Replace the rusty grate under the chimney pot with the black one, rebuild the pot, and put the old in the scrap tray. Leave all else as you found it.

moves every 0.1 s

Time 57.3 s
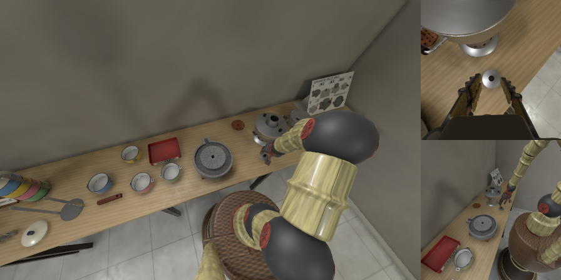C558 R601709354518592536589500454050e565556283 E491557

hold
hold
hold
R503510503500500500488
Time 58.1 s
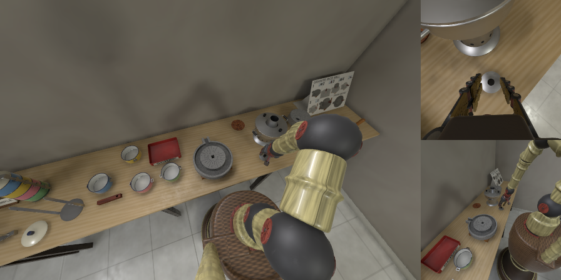C558 R603719357518592535589500454043e568564287 E491557

R500513498
R500506498
hold
hold
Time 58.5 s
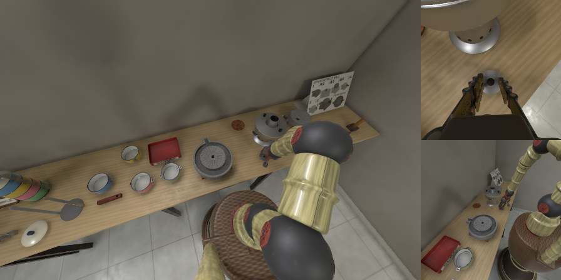C558 R603723357518592536589500454038e568568287 E491557

R500499499500500500462
hold
R500498499
hold
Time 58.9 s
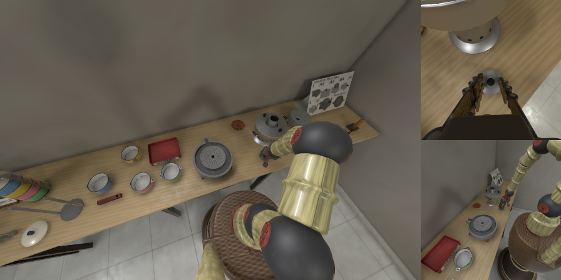C558 R603723357518592535589500454037e568569287 E491557

hold
hold
hold
hold
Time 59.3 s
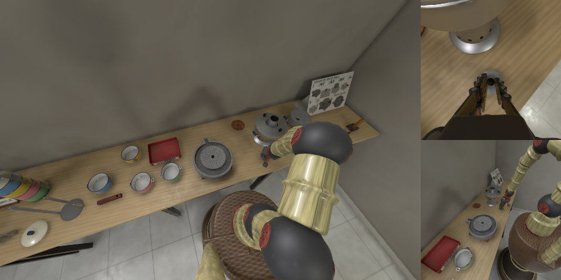C558 R603723357518592535589500454018e568569287 E491557

hold
hold
hold
hold
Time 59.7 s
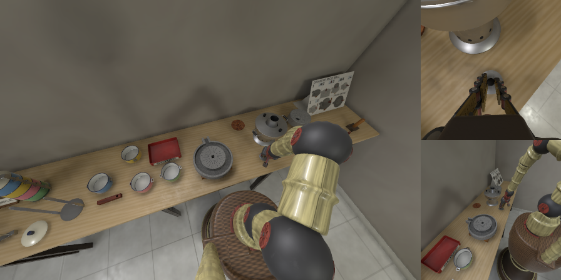C558 R603723357518592535589500454018e568569287 E491557

R500485499
R500469499e489485480
R501454500e486479471
R500446500
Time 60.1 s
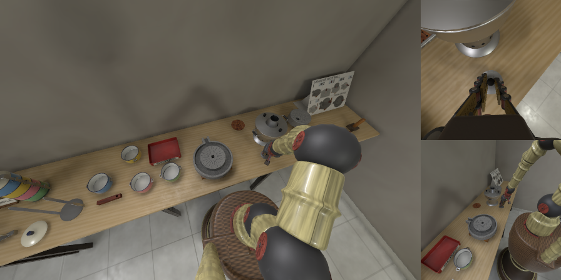C558 R603713356518592535589500454018e564563279 E491557

R501442503
R501443503
R502443506
R502442507500499500500
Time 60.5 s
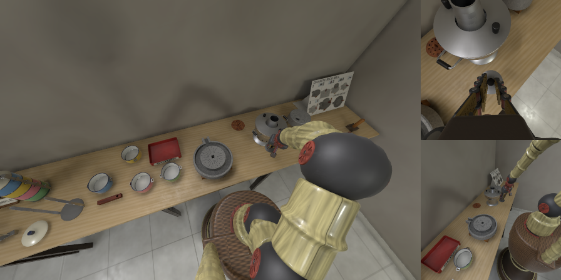C558 R603689358518592536589500454018e558553267 E491557

R502443510
R503444514
R505450521500499500500
R507458529500498500500
